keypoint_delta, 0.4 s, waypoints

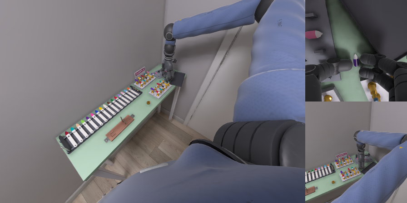R 116 560 730, 0 100 0, 47 0 -88, 13, tips 0 -18 159, 15 17 160, -15 17 160. Base. Camera 571, 0 77 64, 100 0 0

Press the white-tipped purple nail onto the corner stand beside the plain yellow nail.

R500510499498500505501500497t500500500i500500500m500501500 B500500500
